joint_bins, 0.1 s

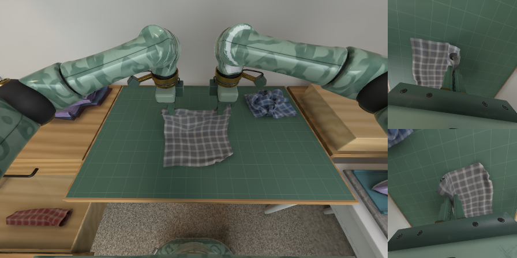R joints 101 25 -87 94 121 -111 15, 534 -88 938, 9 0 -100, -100 0 -9, 8. L joints 92 22 -76 93 120 -123 21, 532 75 935, 8 0 -100, 100 -1 8, 3. Torso joints 254. Base. Head 0 52. Camera 178 0 1282, 62 0 -78, 0 -100 0

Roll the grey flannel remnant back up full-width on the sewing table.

124 125 129 118 124 130 121 14 124 124 130 117 122 130 119 0 128 128 128 128 128 128
